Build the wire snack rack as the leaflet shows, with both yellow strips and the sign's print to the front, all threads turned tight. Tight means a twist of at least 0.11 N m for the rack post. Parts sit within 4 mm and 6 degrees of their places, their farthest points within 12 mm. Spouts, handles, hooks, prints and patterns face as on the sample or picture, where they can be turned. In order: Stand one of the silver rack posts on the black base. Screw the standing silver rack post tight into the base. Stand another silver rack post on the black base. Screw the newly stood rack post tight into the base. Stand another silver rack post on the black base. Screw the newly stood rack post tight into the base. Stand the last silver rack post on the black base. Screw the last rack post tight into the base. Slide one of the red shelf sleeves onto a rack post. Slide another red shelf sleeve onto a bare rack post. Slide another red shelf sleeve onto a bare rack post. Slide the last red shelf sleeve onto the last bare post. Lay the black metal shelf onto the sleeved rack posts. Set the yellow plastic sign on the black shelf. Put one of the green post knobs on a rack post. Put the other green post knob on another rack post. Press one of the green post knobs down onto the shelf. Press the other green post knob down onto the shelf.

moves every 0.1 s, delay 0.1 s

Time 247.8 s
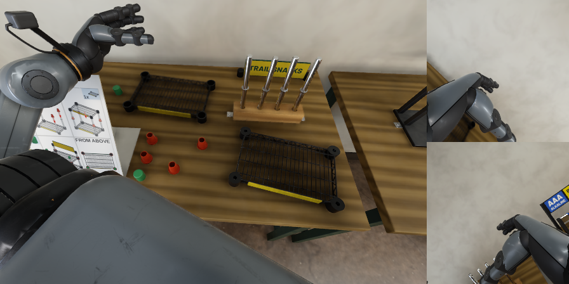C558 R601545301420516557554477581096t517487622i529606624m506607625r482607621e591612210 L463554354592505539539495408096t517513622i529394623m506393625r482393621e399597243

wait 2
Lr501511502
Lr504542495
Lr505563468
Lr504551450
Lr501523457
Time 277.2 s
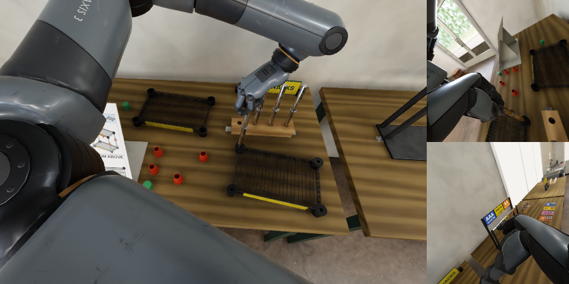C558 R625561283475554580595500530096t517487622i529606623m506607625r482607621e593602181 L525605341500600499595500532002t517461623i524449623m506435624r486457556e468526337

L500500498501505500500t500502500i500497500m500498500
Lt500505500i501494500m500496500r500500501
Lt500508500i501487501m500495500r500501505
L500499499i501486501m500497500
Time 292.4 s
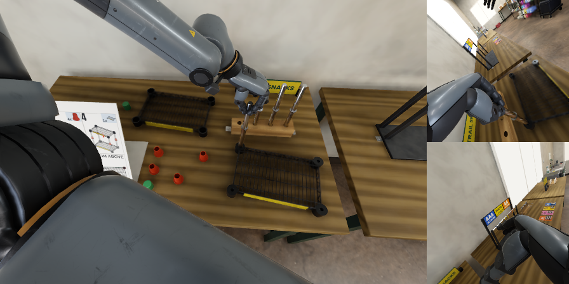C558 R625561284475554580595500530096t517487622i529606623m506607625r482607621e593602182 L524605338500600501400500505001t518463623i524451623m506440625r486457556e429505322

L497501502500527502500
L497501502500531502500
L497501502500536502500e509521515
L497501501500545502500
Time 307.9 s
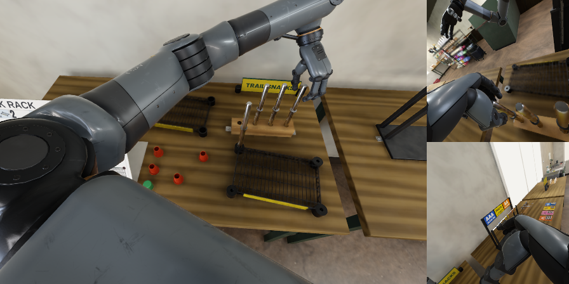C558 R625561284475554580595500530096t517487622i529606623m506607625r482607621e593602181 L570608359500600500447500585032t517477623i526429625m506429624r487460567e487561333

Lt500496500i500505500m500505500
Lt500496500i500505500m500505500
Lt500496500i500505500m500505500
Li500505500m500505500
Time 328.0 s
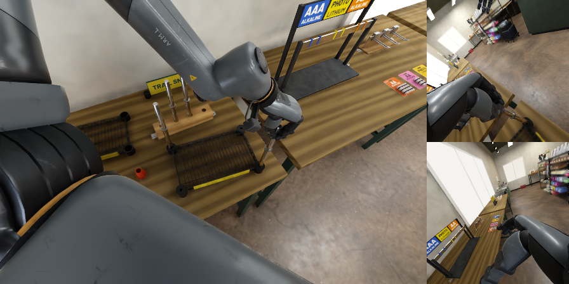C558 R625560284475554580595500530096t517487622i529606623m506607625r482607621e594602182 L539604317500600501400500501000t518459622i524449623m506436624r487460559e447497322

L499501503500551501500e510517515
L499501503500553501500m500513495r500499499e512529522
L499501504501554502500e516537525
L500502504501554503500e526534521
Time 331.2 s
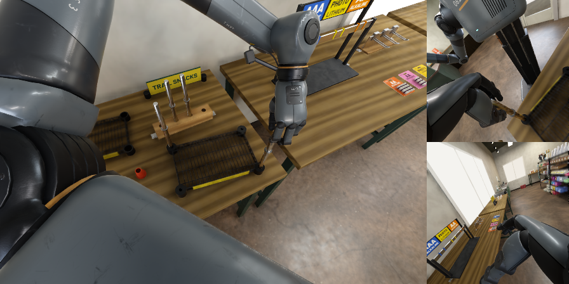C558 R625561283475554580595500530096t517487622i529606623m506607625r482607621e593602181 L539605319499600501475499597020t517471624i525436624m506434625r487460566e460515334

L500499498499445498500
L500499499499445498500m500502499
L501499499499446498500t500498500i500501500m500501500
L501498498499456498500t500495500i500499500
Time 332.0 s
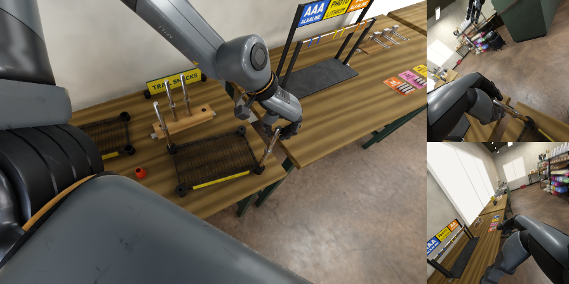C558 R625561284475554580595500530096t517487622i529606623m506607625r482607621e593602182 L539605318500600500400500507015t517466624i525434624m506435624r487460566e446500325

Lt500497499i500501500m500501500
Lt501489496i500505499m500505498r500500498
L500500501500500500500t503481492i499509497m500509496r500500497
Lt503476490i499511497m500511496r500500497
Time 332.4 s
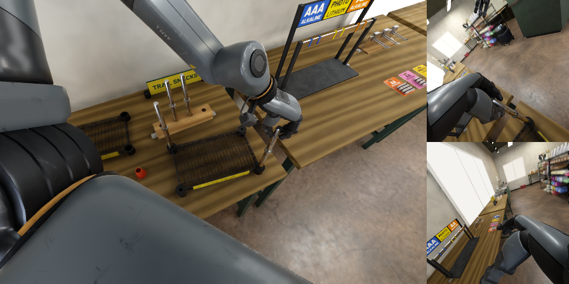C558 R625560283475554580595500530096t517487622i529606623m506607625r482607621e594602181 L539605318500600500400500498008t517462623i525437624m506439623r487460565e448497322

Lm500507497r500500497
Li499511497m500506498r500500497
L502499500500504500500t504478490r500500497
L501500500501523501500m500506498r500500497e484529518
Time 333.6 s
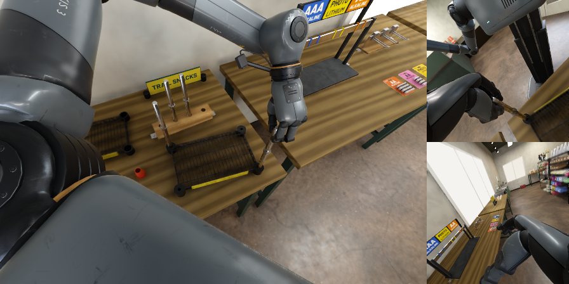C558 R625561284475554580595500530096t517487622i529606623m506607625r482607621e593602182 L539604319501600500485500599006t517461623i525437624m506441623r487458557e456521337

L498501501501555502500
L499501501501555502500e544499491
L499500501502555501500
L499500500502554501500t503478490m500507497r500499500
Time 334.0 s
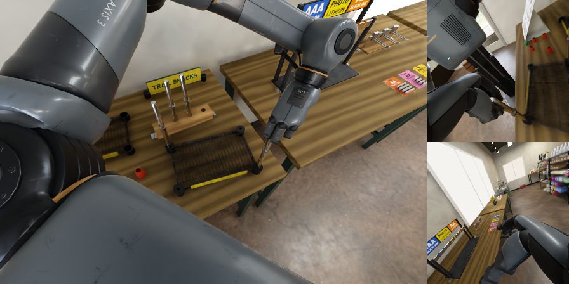C558 R625561284475554580595500530096t517487622i529606623m506607625r482607621e593602182 L539605319500600499563500578006t517461623i525437624m506441623r487458557e475524335

L500500500502554501500
R499499500 L500500500501554501500
L500500500501554501500e515483486
L501499500502554501500
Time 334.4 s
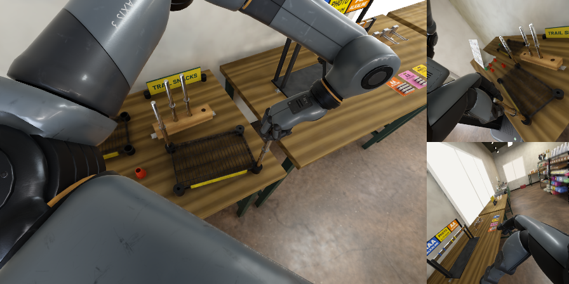C558 R625561284475554580595500530096t517487622i529606623m506607625r482607621e593602182 L539605319500600499600500508006t517461623i525437624m506441623r486457557e486521330

L501499500502554500500
L501499500501554500500
L502499500501554500500
L502498500501554501500
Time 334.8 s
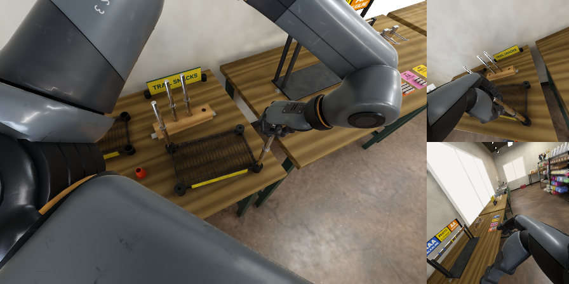C558 R625561283475554580595500530096t517487622i529606623m506607625r482607621e593602182 L539605319500600500574500433006t517461623i525437625m506441623r486457557e487513326

L502498499501554501500t502482492i499511496m500506497e476480498
L502498499501554500500t501486495i499509497m500504498
L501498498501551500500t501491497i500506498m500502499
L500498499501532500500t500497499i500502500m500501500
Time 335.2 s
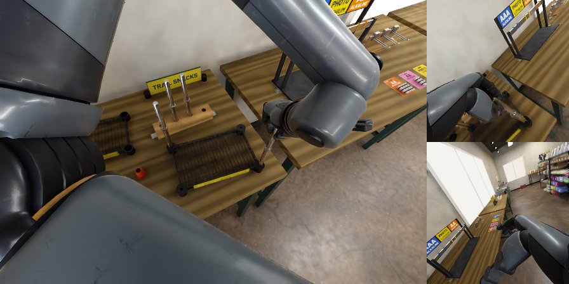C558 R625560283475554580595500530096t517487622i529606623m506607625r482607621e594602181 L539605318500600500493499400007t516461623i525436625m506440623r486457557e473504326

L500498500501512500500t501500500i500500501m500501500
Lt500501500i500499500m500499500
L501499499500500500500t500501500i500499500m500498500
Lt500502499i500498499m500497499
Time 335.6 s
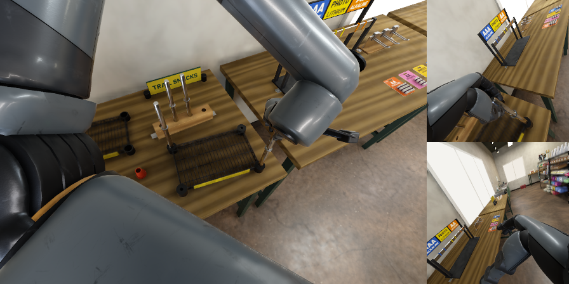C558 R625561283475554580595500530096t517487622i529606623m506607625r482607621e593602182 L539605318500600500482500402011t516463623i525435625m506438624r486457557e470503327

Li500497499m500497499
L500500500t500502500
L500500500500496500500i500500501
L500500500499477500500i500503500
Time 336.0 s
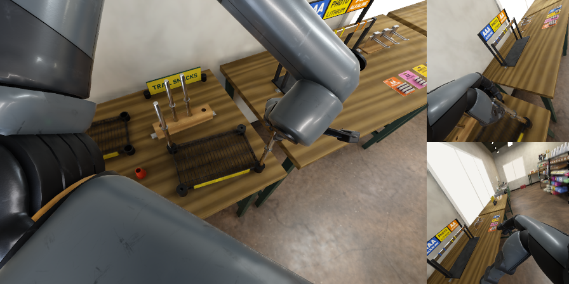C558 R625561283475554580595500530096t517487622i529606623m506607625r482607621e594602181 L539604318500600500483500402015t516465623i525432624m506435623r486457557e470503326

L500501501499457500500m500501500e533508495
L501501501499447499500t500504500m500501501r500502504
L501501501499445499500i500501500
R500500501 L499501501499445500500r500501504
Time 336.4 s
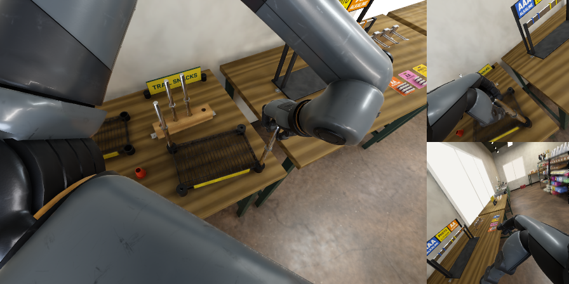C558 R625560283475554580595500530096t517487622i529606623m506607625r482607621e593602182 L540604319500600500554500416016t516468623i525435624m506436624r487459560e483509325

L497501501499446500500m500501500e516518503
L497501501499447499500
L498500502499447499500t500501500m500500501r500501503
L498501502499446499500m500499501r500501504
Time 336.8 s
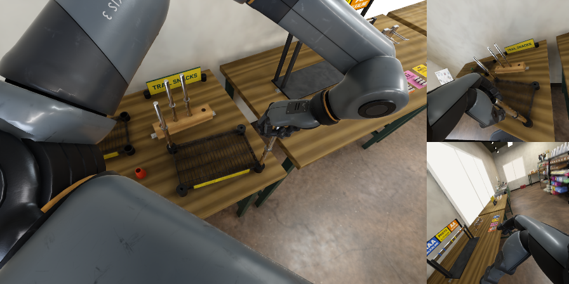C558 R625561284475554580595500530096t517487622i529606623m506607625r482607621e594602182 L539604319500600500598500481018t516470623i525435625m506437624r487459562e489517328

L499501501499446499500e490515511
R499500500 L498501501499446499500t501500501
L497501501499446499500
L496501501499446498500e470506513
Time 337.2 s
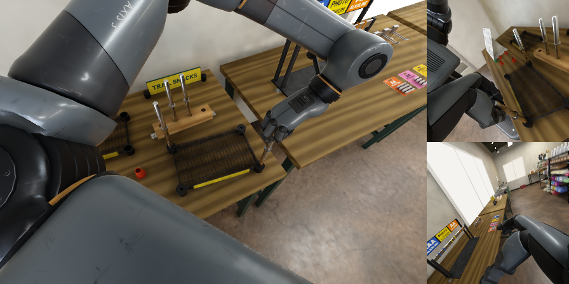C558 R625561284475554580595500530096t517487622i529606623m506607625r482607621e593602181 L539605319500600500587500550020t516472624i525435625m506436625r487460565e485522331

L497500501500446498500
L498500500500446498500t501498499
L498500499499445498500t501498499
L498500499499445498500t500499500e452495504
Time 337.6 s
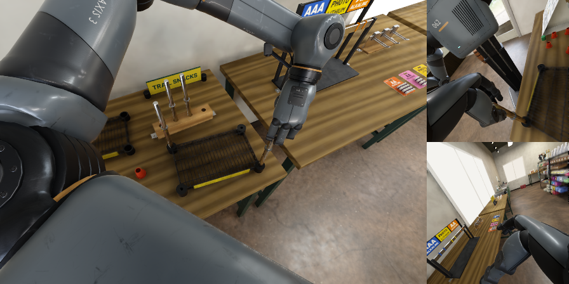C558 R625561284475554580595500530096t517487622i529606623m506607625r482607621e593602181 L539604319499600500513500599018t517470623i525435625m506436625r487460565e465524337

L498500499499446498500r500500501
L499500499500446498500t500501500
L500500499500446498500t500501500r500500501
L500498498500446497500e465480486
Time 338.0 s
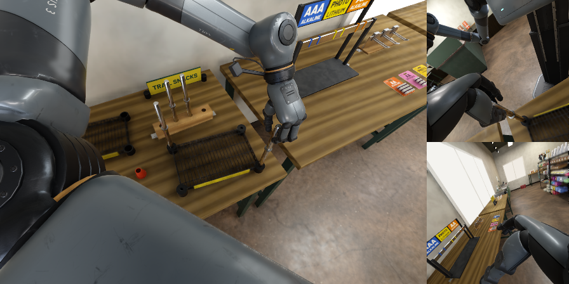C558 R625561284475554580595500530096t517487622i529606623m506607625r482607621e593602181 L539605319499600500445499584019t517471624i525435625m506435625r487460566e451521337

L501498497500446497500t500497500i500502500
L502498496500446497500t500495500i500504500
L503498496500450497500t500495500i500505500
L501497497500469498500t500495500i500505500
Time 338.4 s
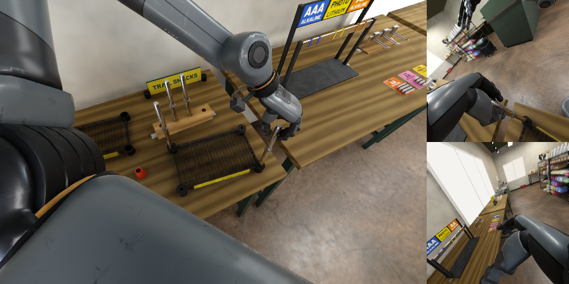C558 R625561284475554580595500530096t517487622i529606623m506607625r482607621e594602181 L539605318499600499400499509014t517467624i525439625m506435625r487460566e446503326

L500498499501489499500t500495500i500505500
Lt500496500i500505500
Li500505500
Lt500501500i500505500
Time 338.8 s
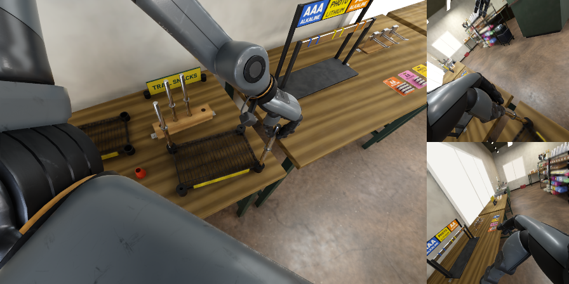C558 R625561284475554580595500530096t517487622i529606623m506607625r482607621e593602181 L539605318500600500400500499007t517463624i524444625m506435625r487460566e448498323

Lt500495498i500503499m500504499
L500500500500512500500t501485494i499507496m500509496r500500498
L498501502501532501500t502477491i499509495m500512495r500500497
L496501505501546501500t502478491i499508496e480552526
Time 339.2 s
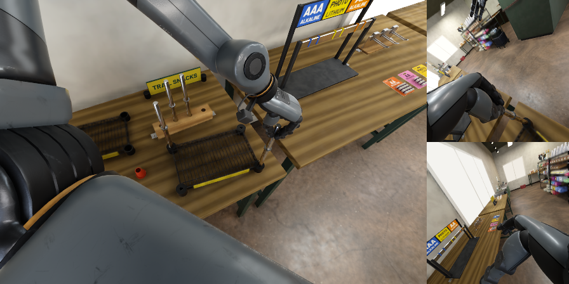C558 R625561284475554580595500530096t517487622i529606623m506607625r482607621e593602182 L539605318500600500402499521001t518460623i524449623m506437624r487460565e442507329

L496501506501552501500t502477490i499508497m500512495r500500497
L499501505501555501500t502480491r500500497
L500501503501555502500m500514494
L501501502500554502500m500514494r500500497
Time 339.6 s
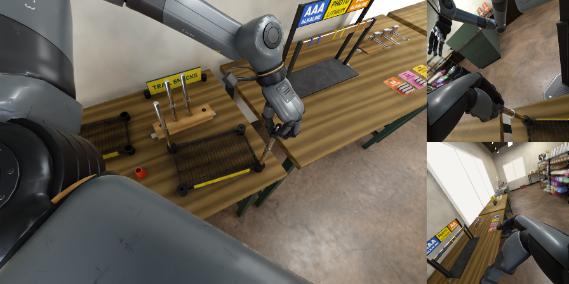C558 R625561284475554580595500530096t517487622i529606623m506607625r482607621e593602182 L538604320500600501446500584000t518459623i524449623m506436624r487460561e448521336

L501501502500555501500
L502501501501556501500
L502501500501555502500t501479490m500513495r500499498e551504497
L503500499501555502500
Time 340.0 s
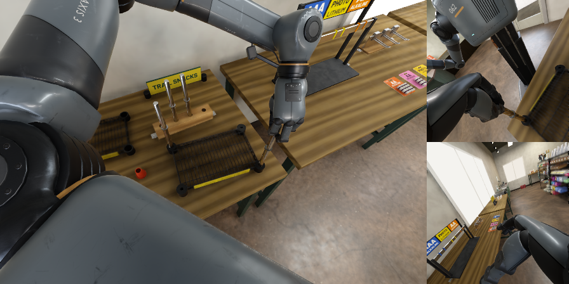C558 R625561283475554580595500530096t517487622i529606623m506607625r482607621e594602181 L539604320501600500524500597000t518459623i524449623m506437624r487459559e467525337

L503500498501555502500
L503500497502555501500r500499499
L503500497502556501500e534490485
L503500497502556502500
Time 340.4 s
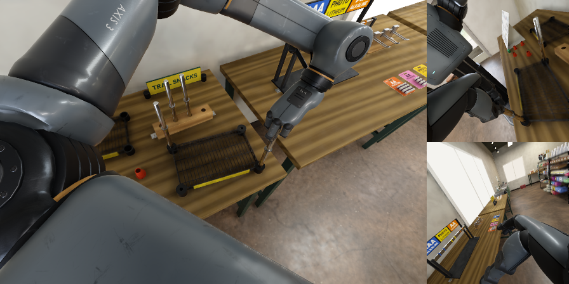C558 R625561284475554580595500530096t517487622i529606623m506607625r482607621e593602181 L540605321501600500581499558000t518460623i524449623m506437624r487458557e479525334

L502499496502556502500
L502499496501556501500
L501499496501555501500e506480488
L501499496502555501500e500478490
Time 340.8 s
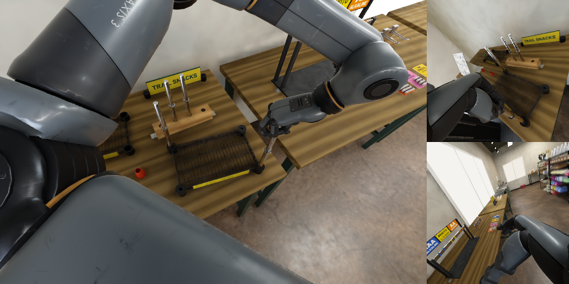C558 R625561284475554580595500530096t517487622i529606623m506607625r482607621e593602181 L541605320500600499596499471000t518460623i524449623m506437624r487458557e488517327

L499499496502555501500e493478493
R499499500 L499498497502556501500e485478496
L498498497502555501500
L498498498501555501500t500487495i500504498m500507497
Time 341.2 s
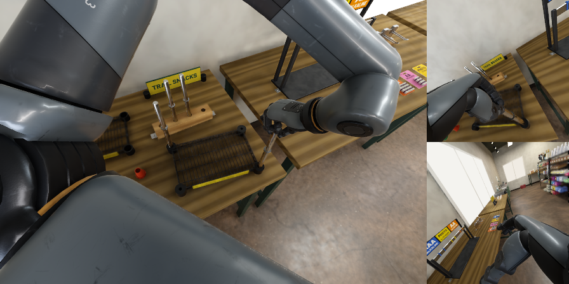C558 R625561284475554580595500530096t517487622i529606623m506607625r482607621e593602182 L541605319500600500544500410000t518460623i524449623m506437624r487458557e483509326

L497498499501555501500t500499500i500501500m500501500
L497498499502546501500t500501500i500499500m500499500e467487502
L497498498501525500500t500501500i500498500m500498500
R500500499 L499499498500509500500t499501500i500498500
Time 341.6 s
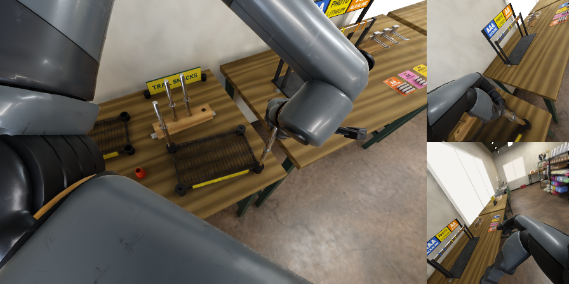C558 R625560284475554580595500530096t517487622i529606623m506607625r482607621e594602182 L541604318500600500484500401004t519463623i524448623m506436624r487458557e472504327

Lt499502500i500497500m500497500
L500500500t499507500i501490501m500495500r500501503
Lt498509500i501490501m500496500r500501505
Lt499506500m500499500r500501505
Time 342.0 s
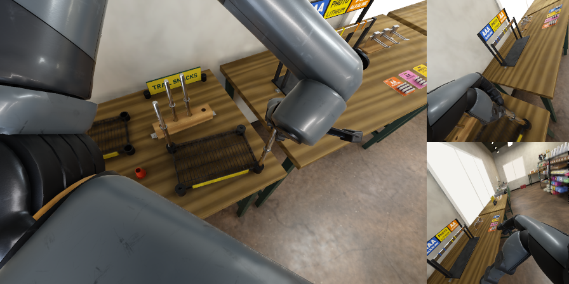C558 R625561283475554580595500530096t517487622i529606623m506607625r482607621e593602182 L540604318500600500483500402014t518467623i525441624m506432624r487458559e471504327

L499500500500493500500m500502500r500501506
L499500502500478500500i500498500m500503500r500501505
L499500503500467499500m500504500
L500500502499464499500
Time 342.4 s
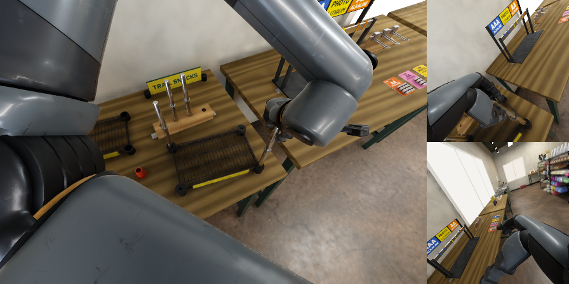C558 R625560283475554580595500530096t517487622i529606623m506607625r482607621e594602182 L540604319500600500504500400020t517471623i525436624m506433624r487460566e474505327

L500501501499463500500t500496500i500504500m500503500
L499501500499463500500m500504500e522510497
L499500500499470500500t500496500i500504500m500504500
L500500500500485500500t500496500i500504500m500505500
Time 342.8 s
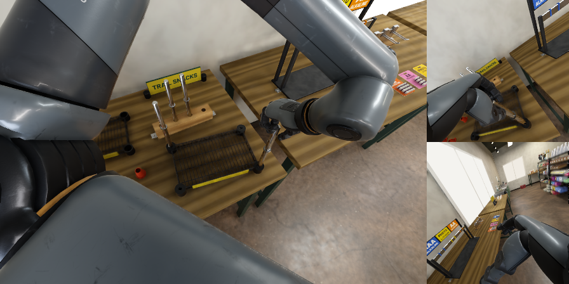C558 R625561283475554580595500530096t517487622i529606623m506607625r482607621e593602181 L540604319500600500555500417013t517468623i525439624m506437625r487460566e483509326

L500500500500496500500t500496500i500504500m500499500
Lt500496500i500504500
Lt500501500i500505500
L500500500500508500500t500497499i500502499m500504499
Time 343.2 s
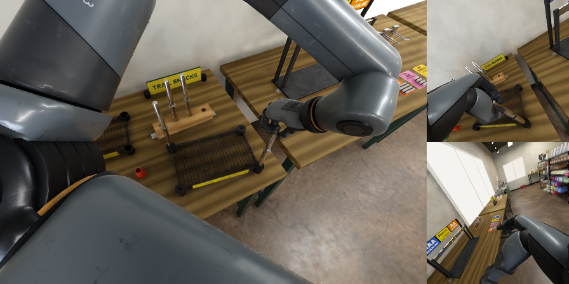C558 R625561283475554580595500530096t517487622i529606623m506607625r482607621e594602182 L540604319500600500562500421009t517465624i524442625m506437625r487460566e485511326

L500500499500522500500t501489496i500505498m500507498r500500498
L500500498501533500500t501485495i500506497m500508497r500500497
L500499498501537500500t501485495m500508497
L500499498501537501500t501485494i499507497m500509496r500500497
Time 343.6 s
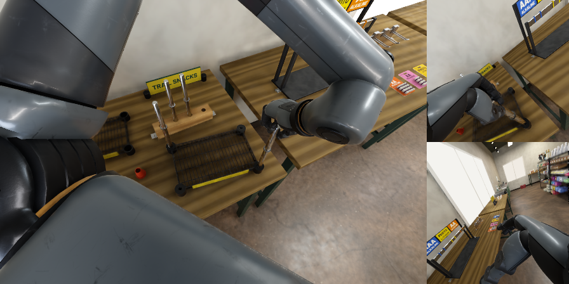C558 R625561283475554580595500530096t517487622i529606623m506607625r482607621e593602181 L540605319500600500530500405005t518463623i524445624m506438624r487460564e481508326

L499499499501537501500t500487495i500505498r500500497
L499499499501530500500t499489496m500507497
L500498499500515500500t498489496r500500497
L500498500500504500500t497488496m500507497
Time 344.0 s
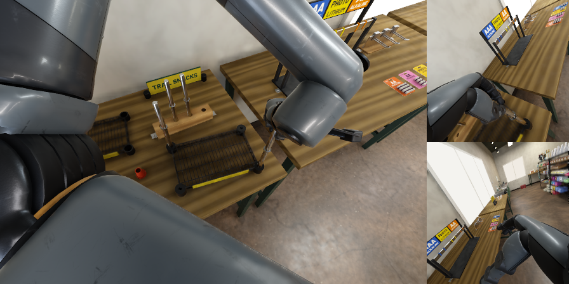C558 R625560283475554580595500530096t517487622i529606623m506607625r482607621e594602181 L540605318500600500483500401004t520462623i524444624m506439624r487460561e471505327

Lt497486495i499507498m500508497r500499497
Lt497484494i499507497m500509496
L500499500t498483493m500510495
Lt498486494i500504498m500509496r500499499
Lt499495498i500501500m500503499r500499500
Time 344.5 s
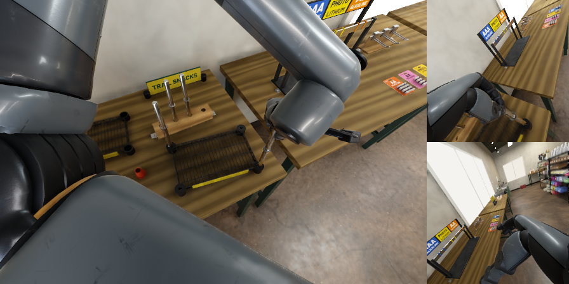C558 R625561283475554580595500530096t517487622i529606623m506607625r482607621e593602181 L540605318500600500482500402003t519462623i524447623m506439624r487459557e470505328

Lt500501500i500499501m500499500r500500501
Lt500501500i500498501m500499500r500501501
Lt500502500i500497500m500498500
Lt500502500i500496500m500498500
Lt500504500i500495500m500496500
Lm500498500
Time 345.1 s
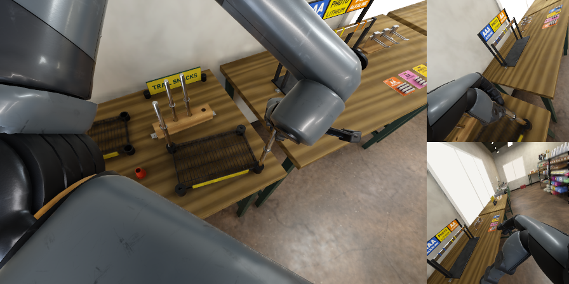C558 R625561283475554580595500530096t517487622i529606623m506607625r482607621e593602182 L540604318500600500482500402010t519465623i524443623m506436625r487459558e470505328

Lt500503500i500496500m500501500r500500501
Lt499503501i500496501r500501504
L500500500500498500500i500496501r500501506
L499500501500486500500t498502500r500501506e512499497
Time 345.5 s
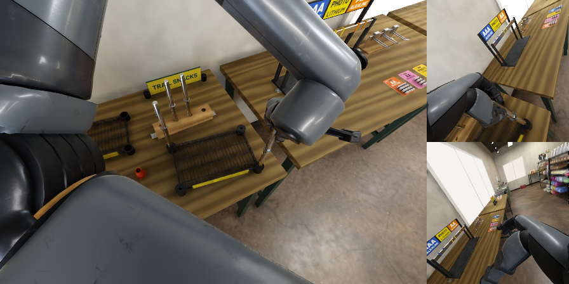C558 R625561283475554580595500530096t517487622i529606623m506607625r482607621e593602181 L540604318500600500483500401017t518470624i525437624m506436625r487460562e470505328

L498500501499472499500r500500504
L499500501499465499500i500499500
L500501500499463500500t500498500i500502500m500502500r500499502
L500501500499462500500t500496500i500504500m500505500
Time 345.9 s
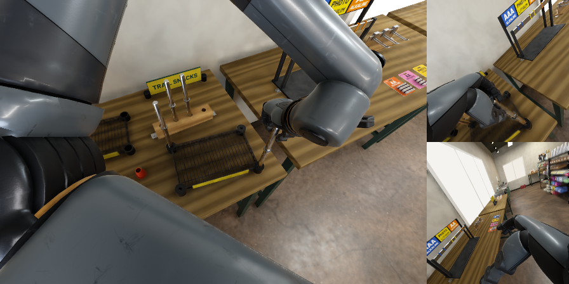C558 R625561283475554580595500530096t517487622i529606623m506607625r482607621e593602182 L539604319500600500524500403018t517471623i525436624m506436625r487460566e477506327

L499500501499464500500t500496500i500504500m500505500r500500501
L499500501500477500500t500496500i500505500m500505500
Lt500496500i500505500m500500499
Lt500501500i500505500
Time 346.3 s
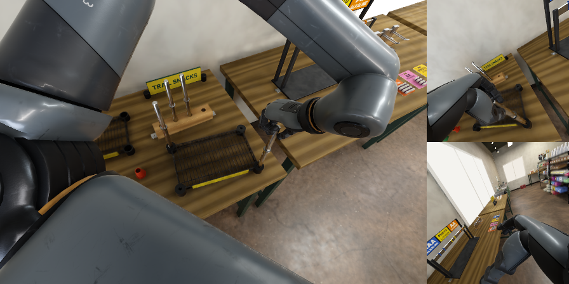C558 R625561283475554580595500530096t517487622i529606623m506607625r482607621e593602181 L539604319500600500562500421010t517467624i525441625m506440625r487460567e484511326

Lt501493498i500503499m500505498r500500499
L500500500500502500500t501486495i500506497m500509497r500500497
L500500499500514500500t502483494i499507496m500509497e495492498
L501500499500529500500t501485495r500500497
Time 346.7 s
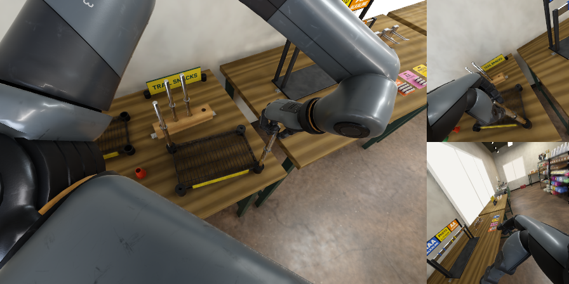C558 R625561283475554580595500530096t517487622i529606623m506607625r482607621e593602181 L539605319500600500555500416007t517465623i524442624m506442624r487460565e484510326

L500499498501536500500t501485495i499508497m500508497r500500497
L500499499501537500500t500484495r500500497
L501499499501537501500t498483494i499510497m500509496r500500497
L501499499501536501500i499511496r500500497
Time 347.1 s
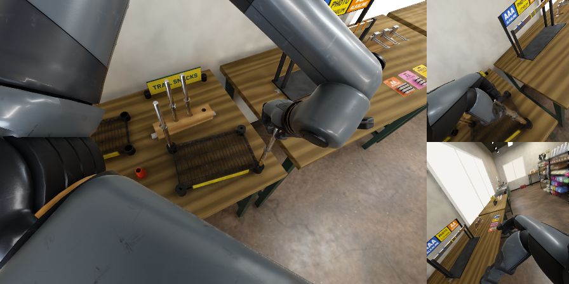C558 R625561283475554580595500530096t517487622i529606623m506607625r482607621e594602181 L539605318499600500504500400006t521464623i525441625m506443624r487460561e475506327

L501499499500524500500t497483493i499512496m500509496
Lt495481492i499514495m500509496r500499497
hold
Lt493482492
